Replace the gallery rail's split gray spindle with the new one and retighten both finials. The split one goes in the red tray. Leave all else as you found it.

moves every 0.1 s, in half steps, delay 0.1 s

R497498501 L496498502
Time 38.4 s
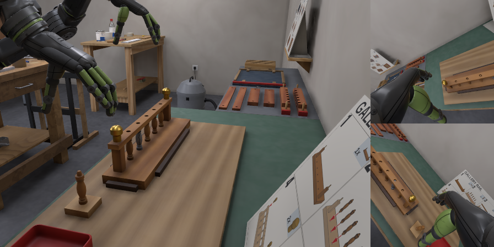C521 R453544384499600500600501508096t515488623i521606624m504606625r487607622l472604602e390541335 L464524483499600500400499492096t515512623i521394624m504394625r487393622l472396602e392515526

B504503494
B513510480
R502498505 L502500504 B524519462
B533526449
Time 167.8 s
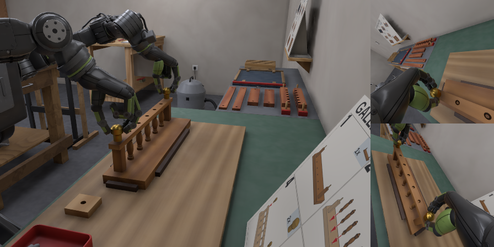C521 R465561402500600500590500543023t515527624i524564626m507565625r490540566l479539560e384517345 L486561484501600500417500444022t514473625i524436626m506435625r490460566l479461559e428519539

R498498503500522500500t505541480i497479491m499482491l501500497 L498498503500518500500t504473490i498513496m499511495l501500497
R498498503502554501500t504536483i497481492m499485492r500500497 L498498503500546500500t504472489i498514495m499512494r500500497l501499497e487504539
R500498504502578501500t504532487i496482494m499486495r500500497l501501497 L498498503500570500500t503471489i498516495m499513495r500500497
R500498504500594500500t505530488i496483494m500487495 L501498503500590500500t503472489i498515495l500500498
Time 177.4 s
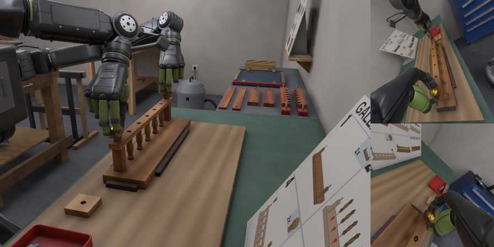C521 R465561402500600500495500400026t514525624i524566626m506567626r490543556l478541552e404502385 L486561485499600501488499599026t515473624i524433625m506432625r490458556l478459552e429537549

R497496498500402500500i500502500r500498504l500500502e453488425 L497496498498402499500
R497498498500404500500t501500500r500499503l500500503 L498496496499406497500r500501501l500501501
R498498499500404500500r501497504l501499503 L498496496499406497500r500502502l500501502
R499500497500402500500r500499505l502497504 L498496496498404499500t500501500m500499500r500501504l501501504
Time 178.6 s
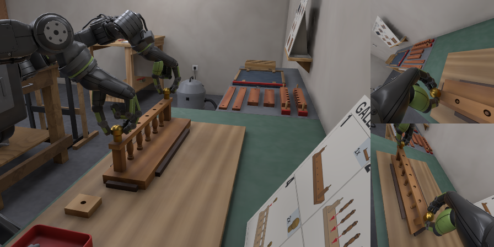C521 R465561402500600500589500546023t515527625i524565626m506564626r490540566l479539560e384519344 L486561484501600500414500448023t515473624i524435625m506435625r490460566l478461560e428520540

R498498503500520500500t502524491i498488495m499489495l501500497 L498498503501518503500t506455476i497521491m499521489
R498498503500550500500t502523492i498487496r500500497l501501497 L498498503499544502500t506458478m499519490r500500497l501500497
R498496503500574500500t502523492m500489496r500500497 L498498503500568500500t506459480m499519491r500500497l501500497
R498496503500588500500t503524492i498486496m500488496l501500498 L498498503500582500500t505463483i497519493m499518492r500500497e478520563
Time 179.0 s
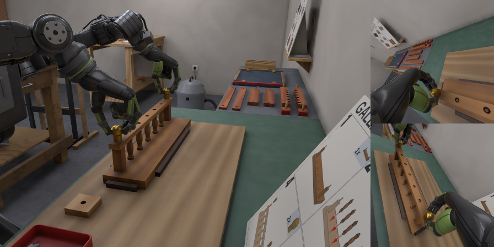C521 R465561402500600500594500534019t515529624i524564625m506563625r490540563l479539557e384517345 L486561484499600500409500459018t515470623i524437625m507437624r490460563l479461557e427521542

R499498502500596500500t503522493i498488496m500489496r500500497l500500498 L499498502500588500500t503469487i498515495m500515494r500500497l500500498
R499498502500600500500t503519494i498490497m500491497l500500498 L499498502500594500500t502476491i498511496m500510496r500500497l500500498
R499498502500604500500t503515496i498492498m500493498r500501497l500500498 L499498502498596499500t501482494i498508497m499508497l500500498
R499498502500606500500t502512497i499494498m500495498l500501498e548462589 L499500502498596499500t500487497i498506499m499506498r500499498l500499498
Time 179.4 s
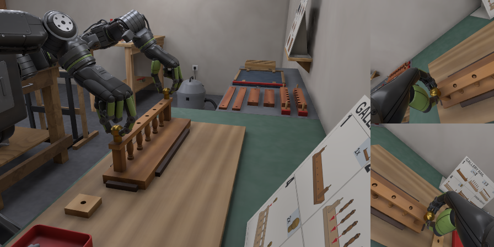C521 R465561402500600500594500465019t514529624i524563625m506563625r490540559l479540554e388507355 L486561484499600501403499524018t516470624i524436625m506437625r491460559l479461554e423526555

R499498502499604502500t503510497i499495498r500501498 L499500502500596500500t499490498i499505499m500504499
R499500502499604502500t503508498i499496499m500496499e550482595 L497500501500594500500t499488497i499507498m500505498r499499499e514524487
R499500502499604502500t503507499i499497499m500497499r500501499l500501499 L498500499500594500500i499508498r499499499l500499499
R497498501500596500500t504511498i499496499m500496499 L498500499500588500500t498489497
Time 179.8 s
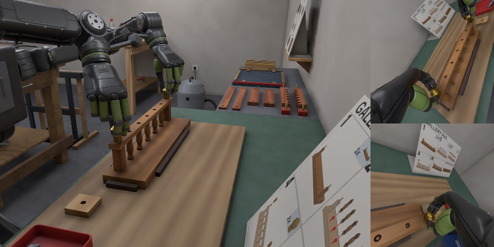C521 R465561402500600500541500409020t513528624i524563625m506563625r490541557l478541552e399501374 L486561484500600500443500582019t517470624i524435625m506436625r491459557l479460552e423533557

R497500501502582501500t504515496i499494498m499493497r499502499 L497500498500576500500t498486496i499509498m501507498r500499499l500499499
R496500500502556501500t504513496 L496500500502552501500t497484495i499510497m501507497r500498499
R496500500501532503500t505512497e514510528 L496500500502530501500
R496500502501516503500 L496500500500514500500t496485495l500499500
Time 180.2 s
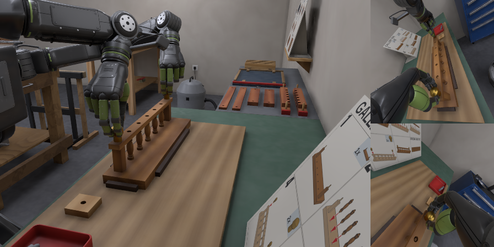C521 R465561402501600500482500402020t513529624i524562625m506564626r490543556l478542551e406504385 L486561484500600500494500600019t518470624i524435625m506437625r490458556l478459551e429536548

R496498502500506500500t506515496i499494498m500492497 L496498500500506500500t495486495i498509497m500506498
Rt506516496i499493498m500491497
hold
Lt496483494i499510497m500508497
